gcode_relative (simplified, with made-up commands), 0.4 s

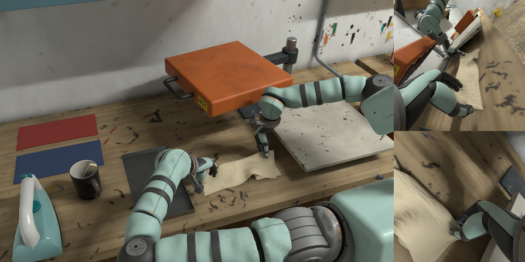R 531 61 23, -53 0 -85, 85 0 -53, 1, tips 14 29 105, 18 42 106, 3 43 106. L 463 287 41, 11 -16 -98, -54 82 -20, 43, tips 12 -12 105, 17 -67 105, 4 -67 105. Camera -271 556 832, 75 -24 -61, -32 -95 -1

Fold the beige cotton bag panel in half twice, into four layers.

T1 G91 G1 X0.0 Y-0.1 Z0.0 A0.0 B0.0 C0.0 S0.0
T2 G91 G1 X-0.2 Y-10.6 Z1.1 A2.6 B1.5 C-8.4 S58.2
T2 M100 (thumb) 0.0 2.0 0.0
T2 M100 (index) 0.0 -2.5 0.0
T2 M100 (middle) 0.0 -2.5 0.0
